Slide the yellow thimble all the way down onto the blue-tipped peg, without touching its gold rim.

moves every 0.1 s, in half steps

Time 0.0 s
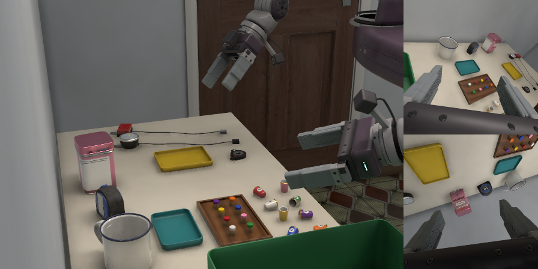C523 R508601553443569455541477412094e549492577 L535599449415536539533478592094e593511436

R503498501500500500496 L503498501
R507500492498506497500
R516504480492512490491
R530512458485524481500
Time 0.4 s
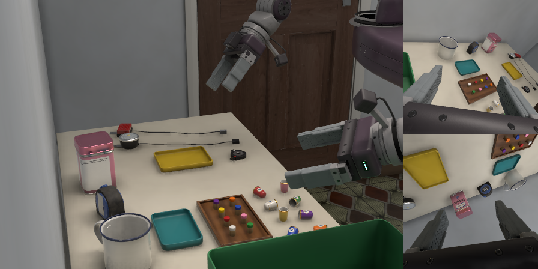C523 R509601551443570456537474411081e548492575 L535599449415536539533478592094e593511436

R542520436478538469490
R550524424472548463500
R552526421471550461491
R551528423471550461500
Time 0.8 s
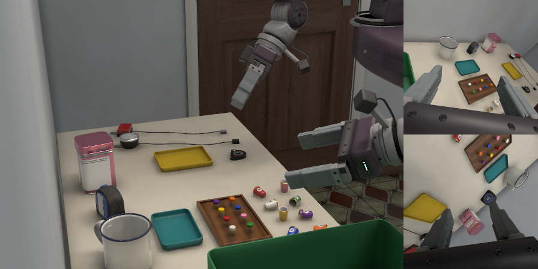C523 R518606536448576461498453412062e546493560 L535599449415536539533478592094e593511436

R550528429470550459490
R544530435470550459500
R541532438470550459490
R539532439469552460500
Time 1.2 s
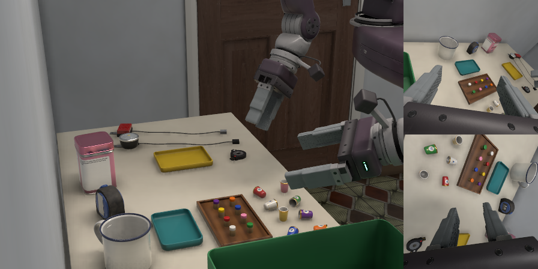C523 R529614521459583463446445436042e546497542 L535599449415536539533478592094e593511436

R537532443469552460490
R533534448469550460500
R530534451470550459490
R526536456470550459500 L501498502
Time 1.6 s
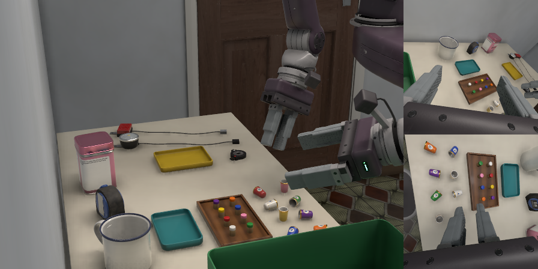C523 R535622509469586459413457474022e545503530 L535599448415536539533478592094e593511436

R523538460469550460493
R521538463469550460500
R517538465469550460497
R515544469472546463500
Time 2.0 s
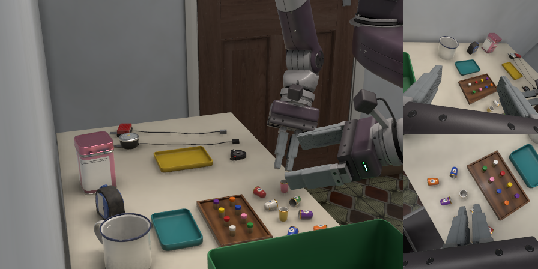C523 R540631501478585451403484516012e542512524 L535599448415536539533478592094e593511436

R510550472475542468500
R506550478480530477500
R505542484489514488500
R502528492
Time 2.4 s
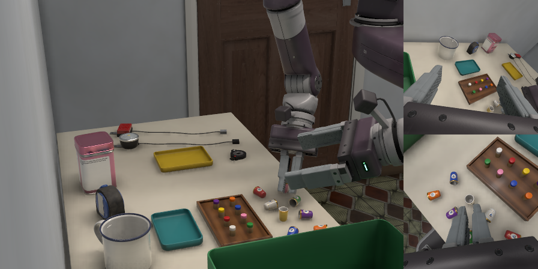C523 R541641496481582446406500534012e540525520 L535599448415536539533478592094e593511436

hold
R501502502
hold
hold
hold
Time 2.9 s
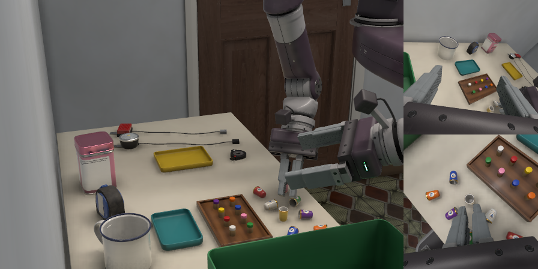C523 R541642496481582446406500534012e540527520 L535599448415536539533478592094e593511436

R503502501
R506504499
R508506498
R506506499
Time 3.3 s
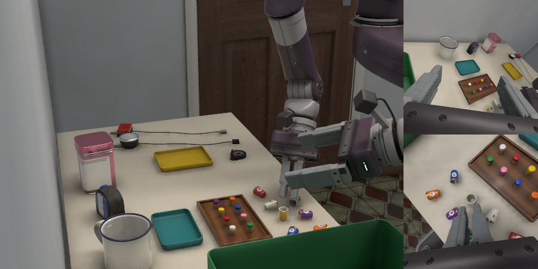C523 R542643496481582446406500534012e540528519 L535599448415536539533478592094e593511436

R503508501
R501508502
R501506502
R501506502
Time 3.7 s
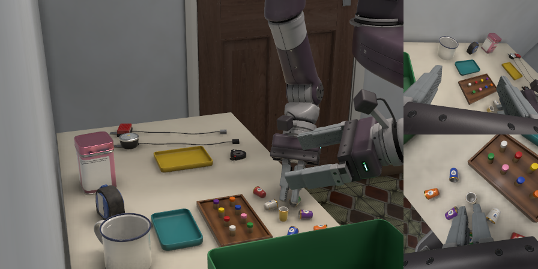C523 R542645496481582446406500534012e540530519 L535599448415536539533478592094e593511436

R501508502
R501508502
R501508502
R501508502
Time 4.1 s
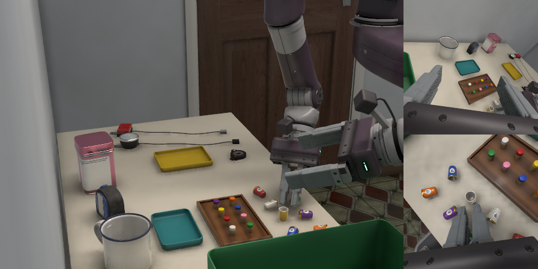C523 R542647496481582446406500534012e540532519 L535599448415536539533478592094e593511436

R503508501
R503508501
R501508502
R501508502
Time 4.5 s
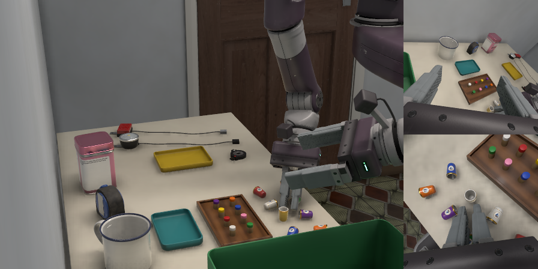C523 R542649496481582446406500534012e540534518 L535599448415536539533478592094e593511436

R501508502
R501508502
R501498502
hold
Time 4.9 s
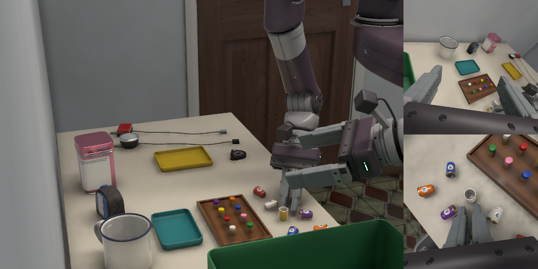C523 R542650496481582446406500534012e539535518 L535599448415536539533478592094e593511436

hold
hold
hold
hold
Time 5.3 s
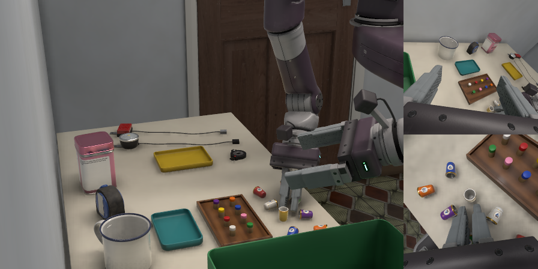C523 R542650496481582446406500534012e540535518 L535599448415536539533478592094e593511436

R501498497
R498496492
R497494490
R500492491
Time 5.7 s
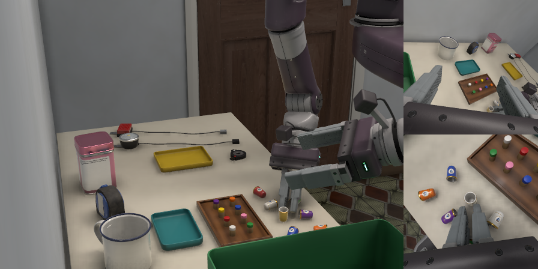C523 R541649494481582446406500534012e540534517 L535599448415536539533478592094e593511436

R501492490
R501492490
R500494491
R498494492498500501500
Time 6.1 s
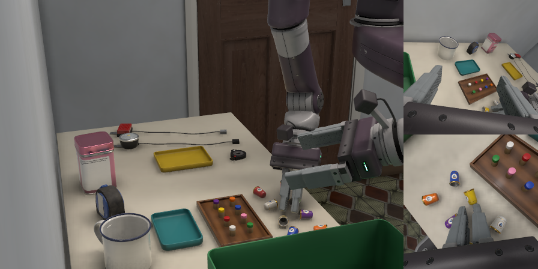C523 R541648492481582446406500534012e542533515 L535599448415536539533478592094e593511436

R497492490490492503500
R495490491482484505505
R494490494478482505500
R493490495476480506509
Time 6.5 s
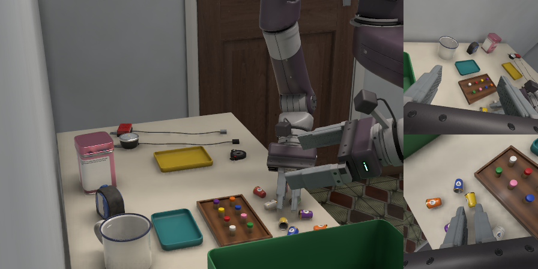C523 R540646490483576437403500526017e538535520 L535599448415536539533478592094e593511436

R492490493476480506500
R493490492478482505500
R497492495486488503500
R500496500
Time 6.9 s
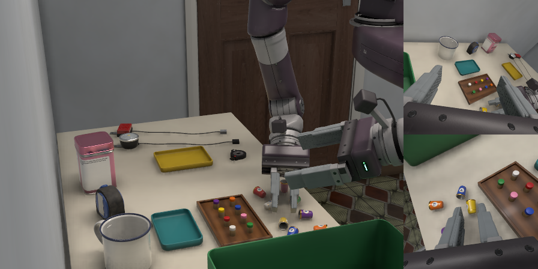C523 R538645488490565425401500514026e534539527 L535599449415536539533478592094e593511436

hold
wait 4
R502498503
hold
hold
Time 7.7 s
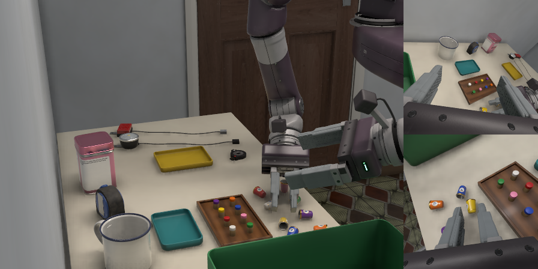C523 R538645488490565425401500513026e534539527 L535599448415536539533478592094e593511436

hold
R501502497503500498503
R499504494508502498504
R499508489509502500500
R499512487507502501500
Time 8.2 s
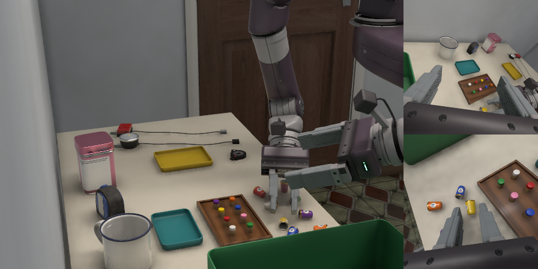C523 R538646487490568428401500514030e535538524 L535599448415536539533478592094e593511436

R500514484504502500500
R498512485
R500506491
R501502497
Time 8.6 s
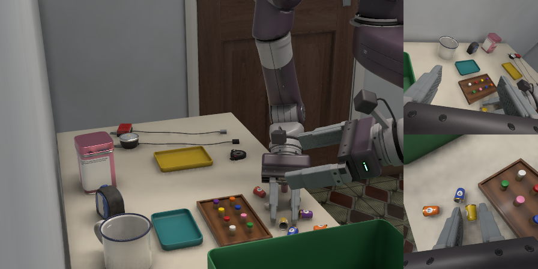C523 R538649484489570429401500515030e537540521 L535599448415536539533478592094e593511436

hold
R501500502
R501498502500500500483
R501498502
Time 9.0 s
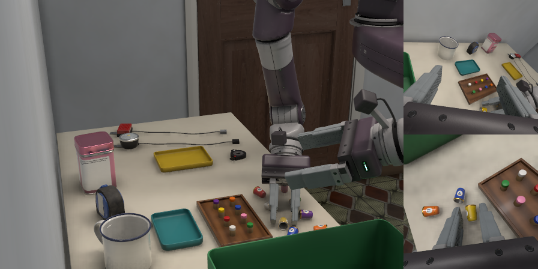C523 R538649483489570429401500515030e537540521 L535599448415536539533478592094e593511436

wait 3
R501498502500500500495
hold
hold
R501486502
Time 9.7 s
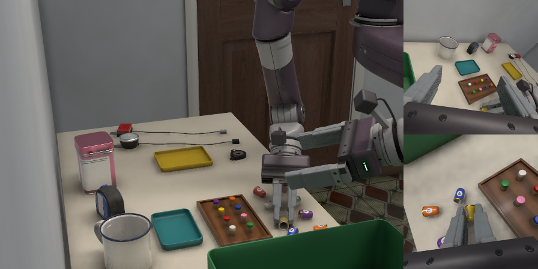C523 R538649483489570429401500515016e537540521 L535599448415536539533478592094e593511436

R501474502499498503500
R497466504503492517500
R490462508508484535500
R485468510515476551500
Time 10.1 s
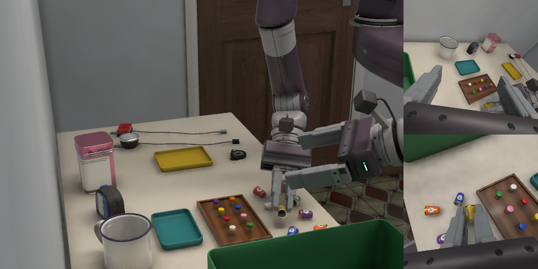C523 R536642484483570431402482506016e538534521 L535599448415536539533478592094e593511436

R481478511518470561500
R481486511524468564500
R479488512530468566500
R480490513534468566500
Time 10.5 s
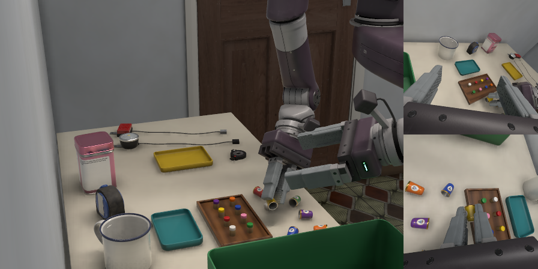C523 R531639486466570437422441477016e542530518 L535599448415536539533478592094e593511436

R480492513538468564500
R477494513543468561500
R477498513545470557500
R480498513549470555500
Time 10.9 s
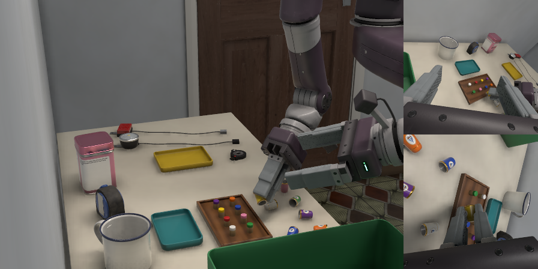C523 R527638489449569448462428442016e547530513 L535599448415536539533478592094e593511436

R480498513554470552500
R478500514558470548500
R478502514560470542500
R478502514563472538500
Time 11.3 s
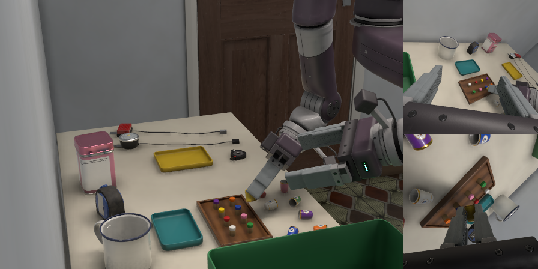C523 R522638492436568463501453412016e553531507 L535599448415536539533478592094e593511436

R478502514565472535500
R480504513565472530500
R483504511559476524500
R489504509539484517500
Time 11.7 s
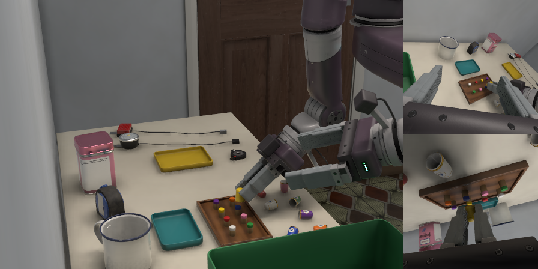C523 R517639494428566479525496403016e556532502 L535599448415536539533478592094e593511436

R496506505520492507500
R499502503506498503500
R501500502
hold
hold
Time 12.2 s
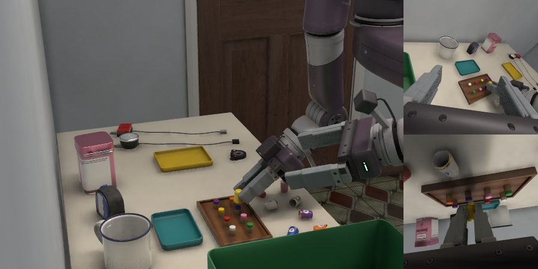C523 R517640494427565481527502404016e557533501 L535599448415536539533478592094e593511436

R501502502
R499506503
R497508504
R499506503
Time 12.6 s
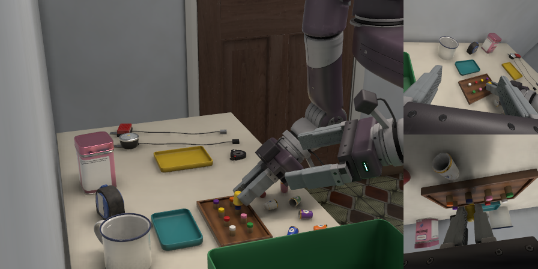C523 R517641494427565481527502404016e556535501 L535599448415536539533478592094e593511436

R499506503
R501508502
R501510502
R501510502
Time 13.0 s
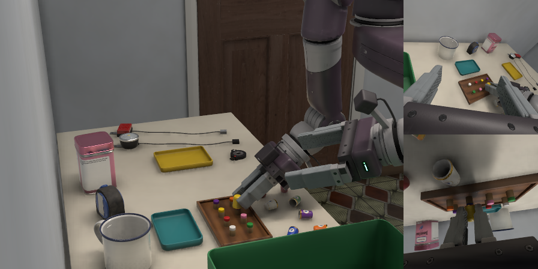C523 R516643494427565481527502404016e556537501 L535599448415536539533478592094e593511436

R501510502
R502510503
R501510502
R501508502
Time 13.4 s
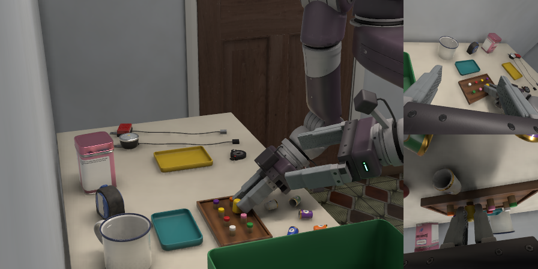C523 R516646494427565481527502404016e556539501 L535599448415536539533478592094e593511436

R503510501
R504510503
R501506502
R501498502
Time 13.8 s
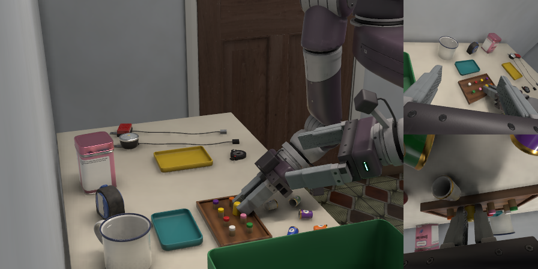C523 R516647494426565481527502404016e556541501 L535599448415536539533478592094e593511436

hold
hold
hold
hold
hold
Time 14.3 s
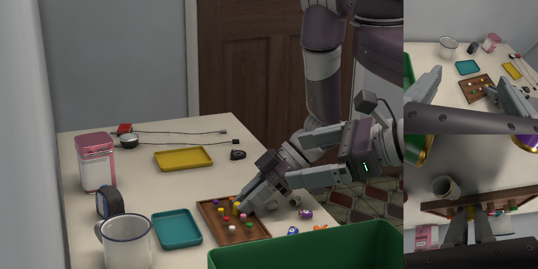C523 R516647494427565481527502404016e556541501 L535599448415536539533478592094e593511436

R501498502500500500510
R501498502500500500508
R502498503
R505492504
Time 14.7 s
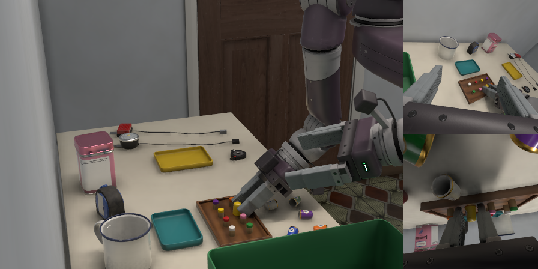C523 R516647494427565481527502404024e556540501 L535599448415536539533478592094e593511436

R509482504
R517466506
R527448508500500500511
R537434509
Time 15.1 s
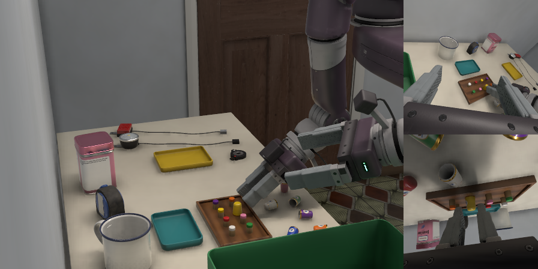C523 R520640495427566481527502404030e559534500 L535599448415536539533478592094e593511436

R541428512500500500520
R539434513
R533448509
R519472505
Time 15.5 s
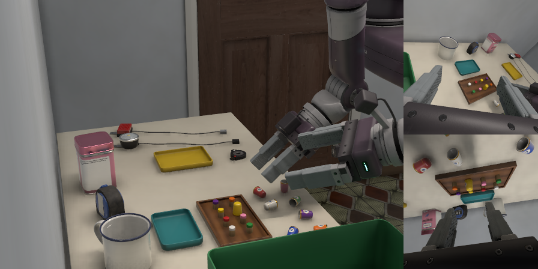C523 R528627497427566481527502404050e565521500 L535599448415536539533478592094e593511436

R506490503
hold
hold
hold
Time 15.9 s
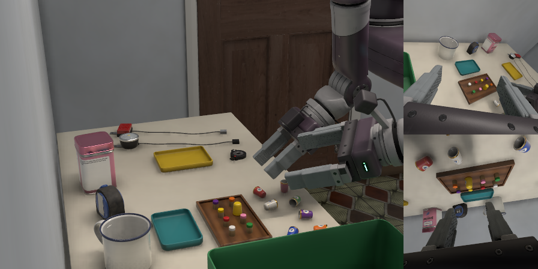C523 R528626497427566481527502404050e566520500 L535599448415536539533478592094e593511436

hold
R502498503
hold
hold
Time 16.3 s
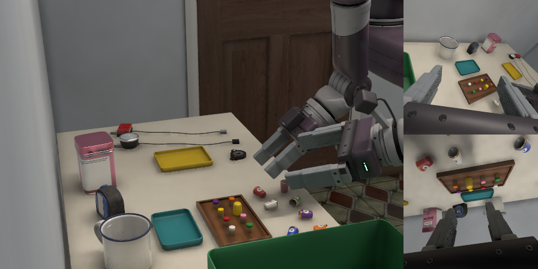C523 R528626497427566481527502404050e566520500 L535599448415536539533478592094e593511436

hold
hold
hold
hold
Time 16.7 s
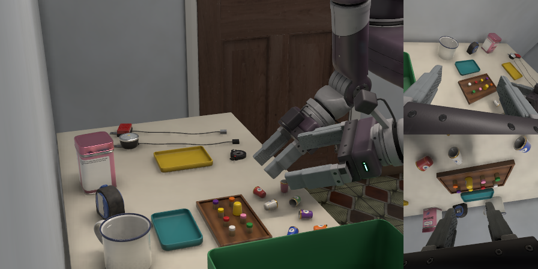C523 R528626497427566481527502404050e566520500 L535599448415536539533478592094e593511436

done
